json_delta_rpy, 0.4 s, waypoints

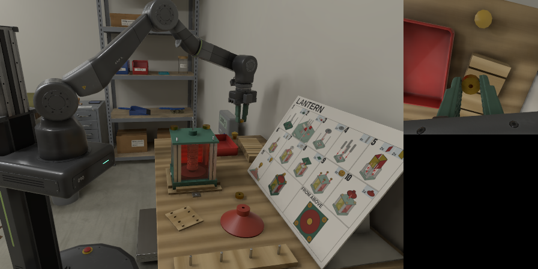R 602 408 119, 0 1 -100, 75 66 1, 22. Base. Camera 688 -660 406, -22 92 -32, 97 24 3

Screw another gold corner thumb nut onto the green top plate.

{"arm": {"position": {"x": -45.7, "y": -130.3, "z": 44.7}, "rotation": {"roll": -0.3, "pitch": 0.3, "yaw": 12.6}, "grip": 0.11}, "base": {"forward": -0.1, "left": 0.0, "turn_left": 0.0}}
